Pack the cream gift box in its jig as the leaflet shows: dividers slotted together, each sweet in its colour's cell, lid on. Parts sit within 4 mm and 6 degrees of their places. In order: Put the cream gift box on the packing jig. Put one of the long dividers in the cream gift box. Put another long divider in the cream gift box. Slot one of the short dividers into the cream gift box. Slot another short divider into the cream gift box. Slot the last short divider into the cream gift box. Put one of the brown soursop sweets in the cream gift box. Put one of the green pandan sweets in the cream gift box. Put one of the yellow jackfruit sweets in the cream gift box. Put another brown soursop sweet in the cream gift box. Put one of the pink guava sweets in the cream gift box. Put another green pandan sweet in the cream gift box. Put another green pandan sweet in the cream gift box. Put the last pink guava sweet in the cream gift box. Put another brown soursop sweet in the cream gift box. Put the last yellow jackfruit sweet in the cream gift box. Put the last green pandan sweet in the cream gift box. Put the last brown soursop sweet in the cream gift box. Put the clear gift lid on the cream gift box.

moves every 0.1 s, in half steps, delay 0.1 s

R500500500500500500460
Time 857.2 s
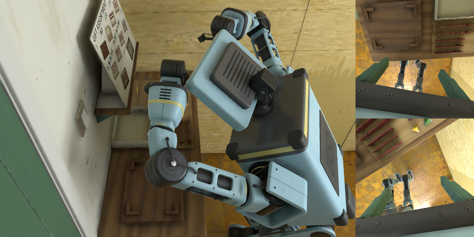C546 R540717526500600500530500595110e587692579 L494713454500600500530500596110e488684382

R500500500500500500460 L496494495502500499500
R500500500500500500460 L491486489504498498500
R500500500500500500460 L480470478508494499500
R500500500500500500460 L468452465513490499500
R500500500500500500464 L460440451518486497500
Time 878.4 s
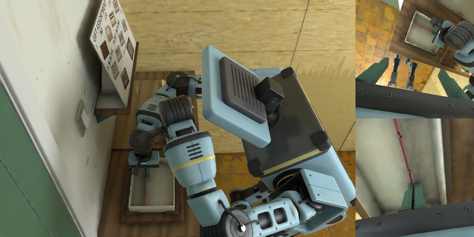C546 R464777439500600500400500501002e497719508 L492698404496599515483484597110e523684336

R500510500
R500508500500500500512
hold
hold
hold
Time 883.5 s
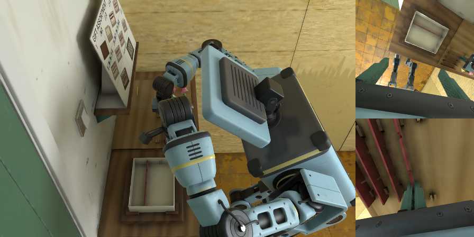C546 R483781520501600500400501500003e538721572 L492698404496599515483484597110e523684336

R498420464
R495430426500500500500
R493458395
R492484376e419484434
R493496369e418480423
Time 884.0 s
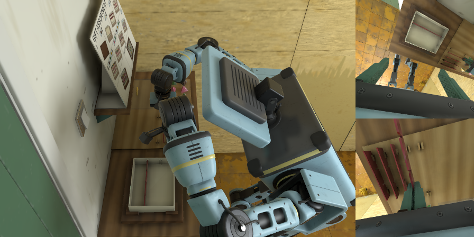C546 R482765502501600500400501500003e524715562 L493698404496599515483484597110e523684336

R493496369500502500500
R491498369
R491498369
R491496368e441490394
R493496369e450490391
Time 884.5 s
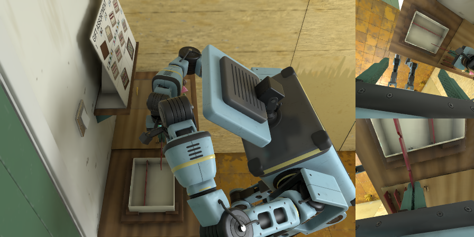C546 R479764467501600500400501501003e505712535 L492698404496599515483484597110e523684336

R494498375e460490389
R493502388
R495514426499500503500
R498524464
R497516488
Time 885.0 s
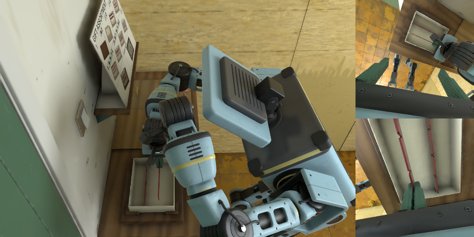C546 R478765439501600501400501501003e498712513 L492698404496599515483484597110e523684336

R499506498
hold
hold
hold
R498502501
R500506500499500498500
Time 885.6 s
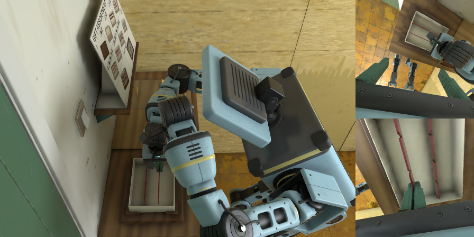C546 R478767439500600500400500501003e498713512 L492698404496599515483484597110e524684336

R500506500
R500506500
R500508500
R500510500
R500510500
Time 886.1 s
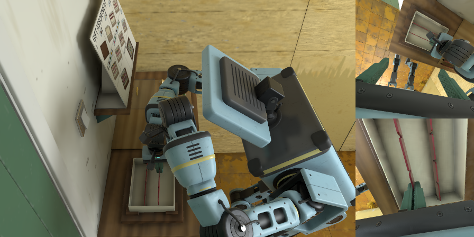C546 R478769439501600500400501501003e498714512 L492698404496599515483484597110e524684336

R500510500
R500510500
R500510500
R500510500
R500508500
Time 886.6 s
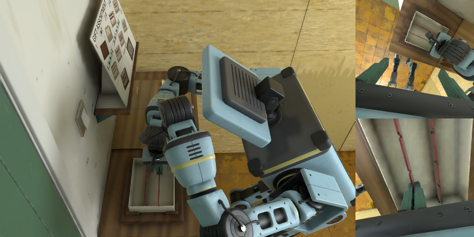C546 R478772439501600500400501501003e498716512 L492698404496599515483484597110e524684336

R500508500
R500510500
R500512500
R500510500
R500510500
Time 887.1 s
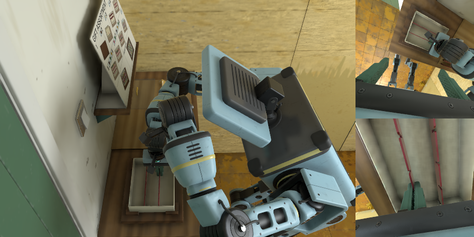C546 R478774439501600500400501501003e498717512 L492698404496599515483484597110e524684336

R500510500
R500510500
R500510500
R500510500
R500510500
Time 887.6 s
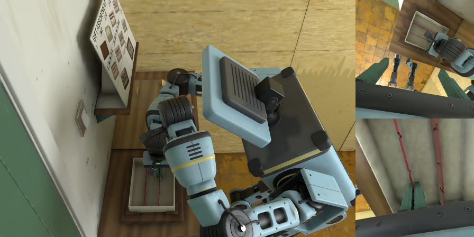C546 R478777439501600500400501501003e498719512 L492698404496599515483484597110e524684336

R500510500
R500510500500500500512
hold
hold
hold
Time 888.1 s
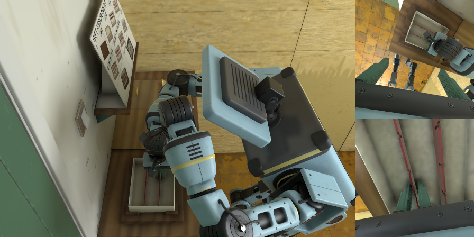C546 R478779439501600500400501501015e498720512 L492698404496599515483484597110e524684336

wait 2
R500490500
R500474500e501480502
R501450502e502468504
R500432506e503464507
R507428532e509464533
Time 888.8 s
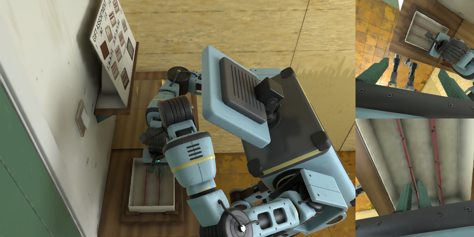C546 R478769439501600500400501501015e498714513 L492698404496599515483484597110e523684336

R514440566500500500503e518470564
R518468596e527486593
R523498612500500500505e537498604
R525514617
R523514618502500499507
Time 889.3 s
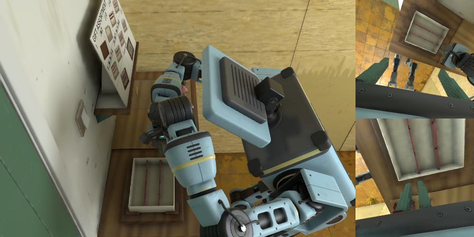C546 R483762464500600499400500501020e506711537 L492698404496599515483484597110e524684336

R523512618
R524510620
R525512617e579510593
R524516616500500500503e584512582
R520528600e577518566
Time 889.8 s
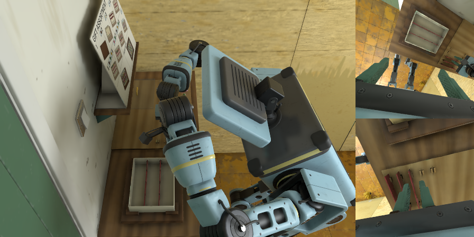C546 R489766496500600499400500501025e526715563 L492698404496599515483484597110e523684336

R516540580e563522548
R508542544e537514526
R502536514
R500520500
R500508500
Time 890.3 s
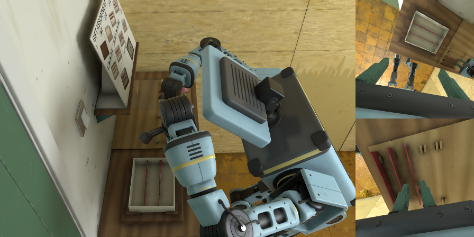C546 R491775507500600500400500501025e535719570 L492698404496599515483484597110e524684336

hold
hold
R500510500502500499497
R500520500
R500534500500500500496
R500542500
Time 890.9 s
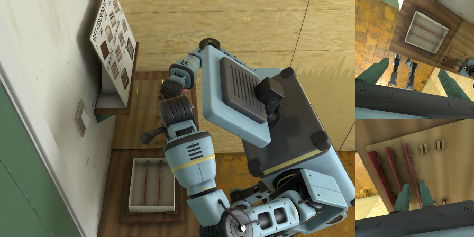C546 R492778507501600501400501501020e535721570 L492698404496599515483484597110e523684336

R500536500
R499524498
hold
R500504500
hold
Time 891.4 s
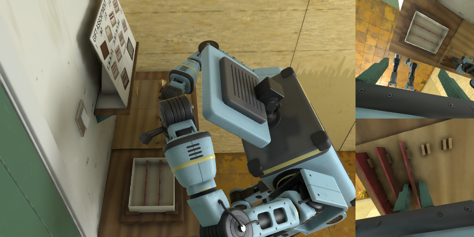C546 R491785507501600500400500501020e535723570 L492698404496599515483484597110e523684336

R500500500500500500480
hold
hold
hold
hold
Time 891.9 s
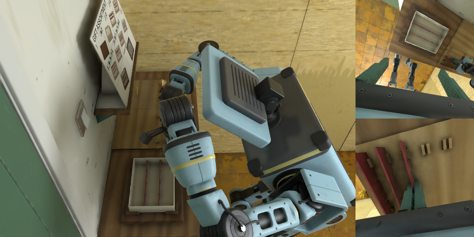C546 R492785507501600500400501501003e535723570 L493698404496599515483484597110e523684336

hold
R500488500
R500472500
R501448502
R500428496500496500500
R492422464500478500500e469466478
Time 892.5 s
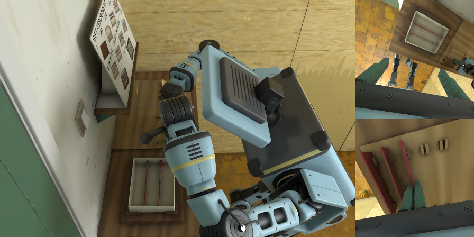C546 R492777507500600500400500501003e535720570 L492698404496599515483484597110e523684336

R482430430502460499500
R473456399502448499500
R470484380500442500500
R470498374498438501500e414492402
R470498374498434501500e425488397
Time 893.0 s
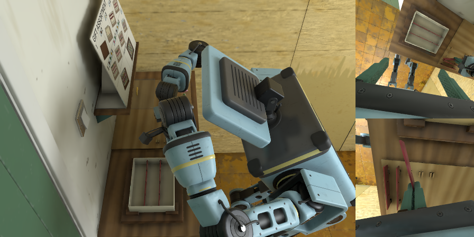C546 R486764483501600501409501459003e514714550 L492698404496599515483484597110e523684336

R470496374498434501500e433494389
R469496372498432501500e442496386
R470502374500432500500e452502384
R467496373499434503500e462498377
R467496373499438503500e473500377
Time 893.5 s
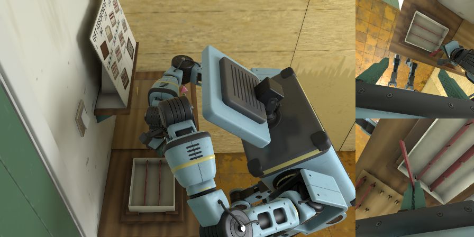C546 R477764449501600501450501413003e499713518 L492698404496599515483484597110e523684336

R468496375498440501500e483496371
R468500381498446501500
R471502393497456503500
R482518430499474503500
R488522466499490503500
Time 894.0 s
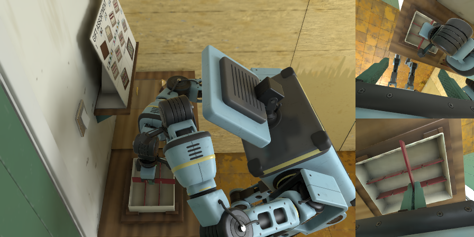C546 R470764418501600501497501400003e498714487 L492698404496599515483484597110e523684336

R492516490498498501500
hold
hold
hold
R501506502
R501512502
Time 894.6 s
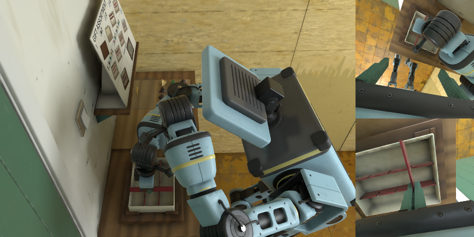C546 R469766415500600500499500400003e498715486 L493698404496599515483484597110e524684336

R501510502499502498500
hold
R498500501500500500500
hold
hold
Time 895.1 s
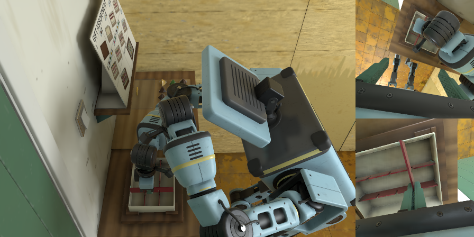C546 R469768416501600500499500400003e498716486 L492698404496599515483484597110e523684336

R500504500
R500508500
R500512500
R500512500
R500512500
R500510500
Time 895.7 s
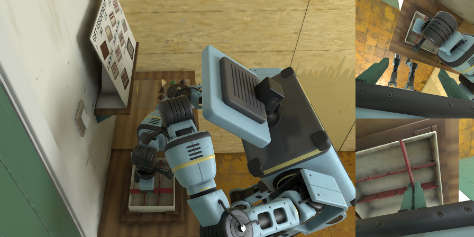C546 R469771416501600500499500400003e498718486 L492698404496599515483484597110e523684336

R500510500
R500510500
R500512500
R500512500
R500510500
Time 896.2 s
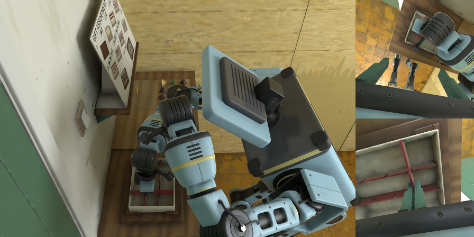C546 R469774416501600500499500400003e498720486 L492698404496599515483484597110e523684336

R500510500
R500512500
R500512500
R500510500e499498498
R500510500
